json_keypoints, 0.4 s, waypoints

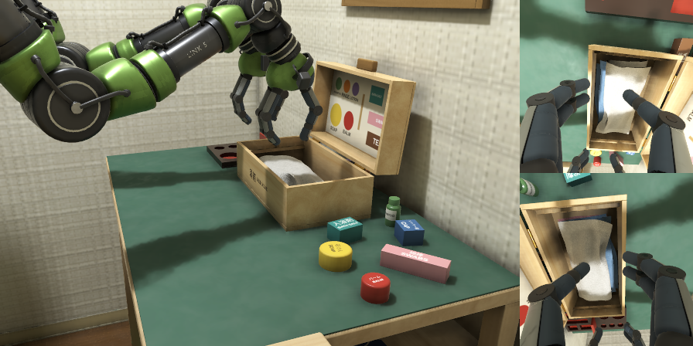R 640 -84 157, 0 1 -100, -100 0 0, 45, tips 0 -32 146, 12 30 147, -12 30 147. L 640 81 158, 0 0 -100, 100 0 0, 45, tips 0 32 145, 12 -31 146, -12 -31 146. Base. Camera 290 -892 397, 32 88 -34, 94 -34 0
{"right": {"points": [640.0, -85.0, 276.7, 672.3, -84.0, 156.7, 607.2, -84.0, 156.8], "thumb": [0.0, -31.9, 145.6], "index": [11.5, 30.4, 146.7], "middle": [-11.5, 30.2, 146.6]}, "left": {"points": [639.7, 80.4, 278.4, 672.5, 80.8, 158.5, 607.2, 80.8, 158.4], "thumb": [0.0, 31.9, 145.2], "index": [11.5, -30.5, 146.5], "middle": [-11.5, -30.5, 146.4]}, "base": [0.0, 0.0, 0.000]}

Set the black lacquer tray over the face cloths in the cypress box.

{"right": {"points": [641.3, -76.1, 276.8, 673.5, -75.8, 156.7, 608.5, -75.9, 156.9], "thumb": [0.0, -32.0, 145.6], "index": [11.5, 30.5, 146.6], "middle": [-11.5, 30.3, 146.6]}, "left": {"points": [641.1, 89.3, 276.8, 673.7, 88.9, 156.8, 608.5, 88.8, 156.8], "thumb": [0.0, 32.0, 145.2], "index": [11.5, -30.6, 146.4], "middle": [-11.5, -30.6, 146.3]}, "base": [13.6, 95.7, 0.002]}
